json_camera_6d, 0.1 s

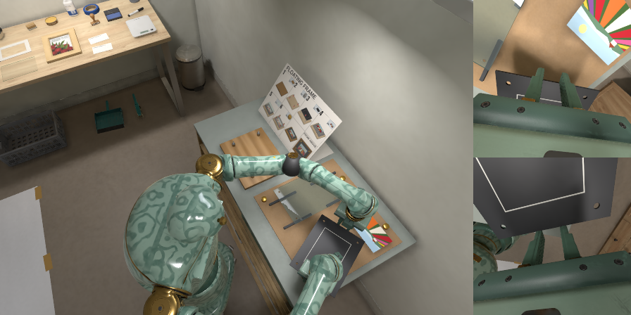R 256 435 1006, 0 56 83, 79 51 -34, 28. L 413 257 1109, 4 52 85, 79 50 -35, 28. Base. Camera 1201, -2 -54 -84
{"right": {"position": [0.256, 0.435, 1.006], "rotation": [0.614, -0.654, 0.441, 0.789, 0.511, -0.342], "gripper": 0.028}, "left": {"position": [0.413, 0.257, 1.109], "rotation": [0.611, -0.686, 0.395, 0.791, 0.505, -0.346], "gripper": 0.028}, "base": [0.000, 0.000, 0.000]}

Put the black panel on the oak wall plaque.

{"right": {"position": [0.259, 0.429, 1.008], "rotation": [0.617, -0.666, 0.420, 0.787, 0.513, -0.343], "gripper": 0.028}, "left": {"position": [0.408, 0.264, 1.105], "rotation": [0.619, -0.663, 0.421, 0.785, 0.510, -0.350], "gripper": 0.028}, "base": [0.000, -0.001, 0.024]}
